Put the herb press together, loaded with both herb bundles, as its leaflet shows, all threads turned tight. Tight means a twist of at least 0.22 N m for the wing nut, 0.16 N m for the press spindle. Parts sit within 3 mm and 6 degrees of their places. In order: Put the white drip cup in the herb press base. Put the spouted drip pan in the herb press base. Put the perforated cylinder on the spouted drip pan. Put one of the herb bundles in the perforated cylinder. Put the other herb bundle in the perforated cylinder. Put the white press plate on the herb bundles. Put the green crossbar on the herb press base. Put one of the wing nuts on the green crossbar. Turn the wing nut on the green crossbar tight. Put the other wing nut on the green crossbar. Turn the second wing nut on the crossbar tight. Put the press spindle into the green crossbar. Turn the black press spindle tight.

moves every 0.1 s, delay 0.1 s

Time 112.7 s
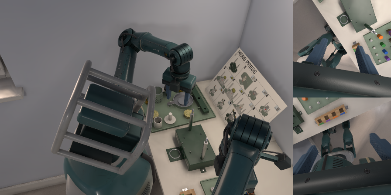C546 R547662330500600500506500400110e510628268 L527699436500600500589500454060e482669490

L493529518500483500500
L493529518500482500500
L493529518500482500500
L493529518500483500500
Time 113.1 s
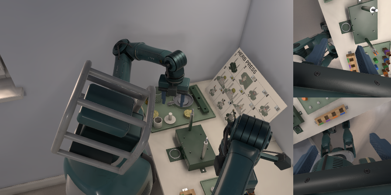C546 R547662330500600500506500400110e510628268 L524712444500600500598500480060e475684493

L494529518500483500500
L493529518500483500500e475527496
L493529518500483500500e473520494
L493529518500482500500e471515493
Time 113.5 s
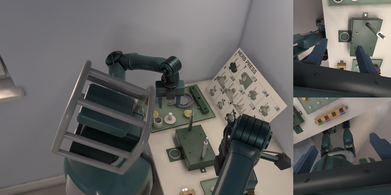C546 R547662330500600500506500400110e510628268 L521725451500600499600500506060e465699493

L494528518500482500500e471510493
L493528518501483500500e473505492
L493529518501483500500e474500492
L493529518500482500500e475498492
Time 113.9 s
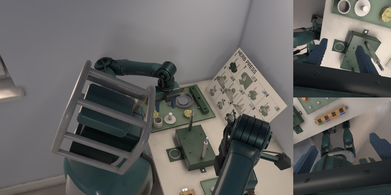C546 R547662330500600500506500400110e510628268 L518738460500600500594500533060e452704490

L494529518500482500500e479502492
L494529518500483500500e482504492
L493529518500483500500e483505492
L493528517500483500500e485504493
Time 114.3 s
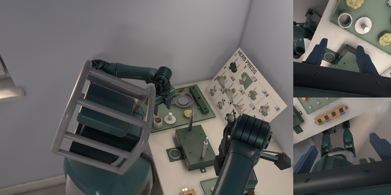C546 R547662330500600500506500400110e510628268 L514753469500600500580501560060e441704485

L495524515500485499500e489505493
L495520512500488500500
L497511507500493500500
hold
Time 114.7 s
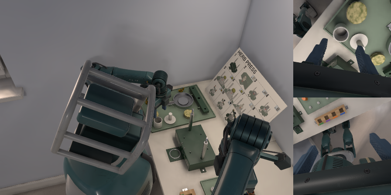C546 R547662330500600500506500400110e510628268 L512763475500600500566501575060e437706483

L500500500
hold
L500502500
L498511500
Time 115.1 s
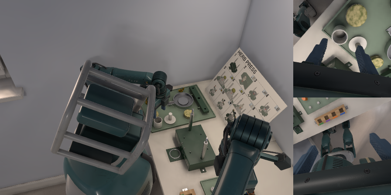C546 R547662330500600500506500400110e510628268 L512763475500600500566500575060e437706483

L495522499
L495530500e498500499
L498533500e503496503
L500528500e508491506
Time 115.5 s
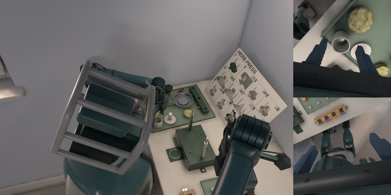C546 R547662330500600500506500400110e510628268 L510773475500600500566500575060e437705483

L500520499e509487507
L500510500
L500503500
hold
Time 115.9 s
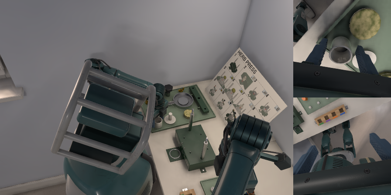C546 R547662330500600500506500400110e510628268 L510781475500600500566500575060e440701485

L500500500500500500470
hold
hold
hold
hold
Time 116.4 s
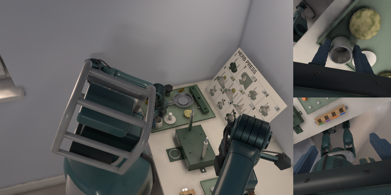C546 R547662330500600500506500400110e510628268 L510781475500600500566500575043e440701485

hold
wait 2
L500488499
L501477498500499500500
L503470495500497500500
